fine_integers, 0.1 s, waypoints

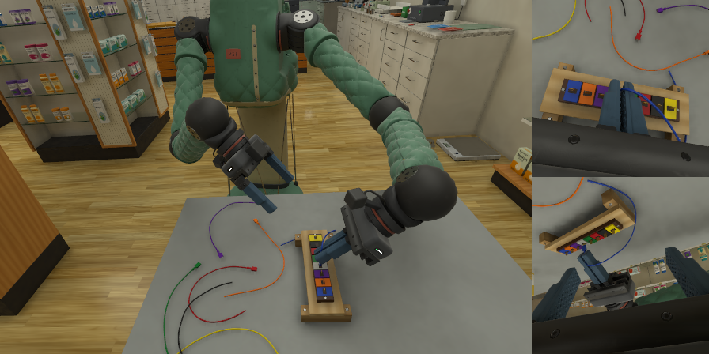R 902 250 943, 16 69 -70, -97 22 0, 100. L 1005 343 875, 11 -73 -68, -99 -14 -1, 3. Camera 1368 329 1300, -81 -18 -56, -17 98 -7
90158,24955,94279,-15257,19129,6358,9963,100477,34332,87480,18696,-16328,8218,313

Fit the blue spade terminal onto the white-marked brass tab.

90180,25066,94155,-15260,19139,6373,9899,100466,34366,85280,18824,-16362,8068,0
